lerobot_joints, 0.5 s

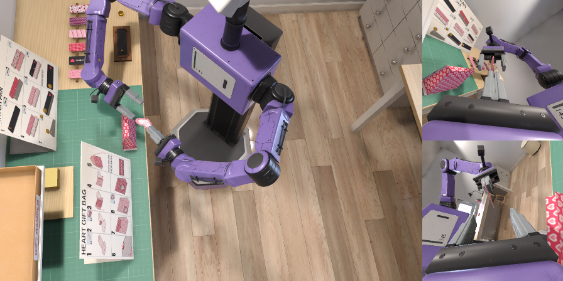R joints 106 80 46 116 13 -67 138, 378 -169 245, -9 98 -18, 58 -9 -81, 75. L joints 109 28 37 109 76 -58 82, 405 -56 261, -12 -99 -3, -72 7 69, 0. Torso joints 825. Base. Camera 758 391 1638, -32 -17 -93, -65 75 9
{"right_j1.pos": 105.5, "right_j2.pos": 79.9, "right_j3.pos": 45.8, "right_j4.pos": 115.6, "right_j5.pos": 13.0, "right_j6.pos": -67.3, "right_j7.pos": 138.0, "right_grip.pos": 80, "left_j1.pos": 109.2, "left_j2.pos": 27.5, "left_j3.pos": 37.4, "left_j4.pos": 109.3, "left_j5.pos": 75.9, "left_j6.pos": -58.0, "left_j7.pos": 82.5, "left_grip.pos": 1, "t1.pos": 825.1, "forward.pos": 0.0, "left.pos": 0.0, "turn_left.pos": 0.0}

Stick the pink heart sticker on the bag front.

{"right_j1.pos": 118.2, "right_j2.pos": 71.7, "right_j3.pos": 42.3, "right_j4.pos": 114.1, "right_j5.pos": -7.2, "right_j6.pos": -71.8, "right_j7.pos": 165.2, "right_grip.pos": 80, "left_j1.pos": 107.4, "left_j2.pos": 16.5, "left_j3.pos": 34.7, "left_j4.pos": 98.1, "left_j5.pos": 63.3, "left_j6.pos": -64.0, "left_j7.pos": 80.0, "left_grip.pos": 0, "t1.pos": 825.1, "forward.pos": 0.0, "left.pos": 0.0, "turn_left.pos": 0.0}
